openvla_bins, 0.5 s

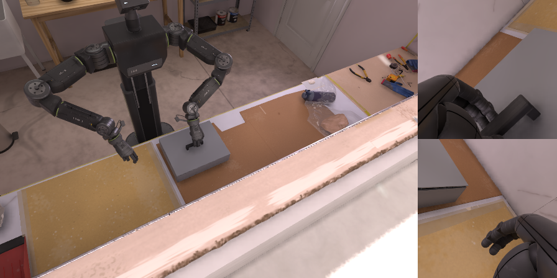R -386 87 1222, -7 56 83, 78 54 -30, 54, tips 12 6 105, 20 73 106, 6 72 106, -9 33 55, -18 33 50. L -77 24 1352, -6 60 80, -40 -74 53, 13, tips 13 -26 104, 20 -52 105, 5 -51 105, -9 -36 47, -18 -35 43. Base. Camera 1248, 7 -56 -83

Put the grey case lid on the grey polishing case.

128 128 128 128 128 128 173 128 128 128 128 128 128 128 128 128 128 128 128 128 128 128 128 130 131 128 128 128 0 128 128 128 128 128 128 128 128 128 128 128 128 128 128 128 128 128 128
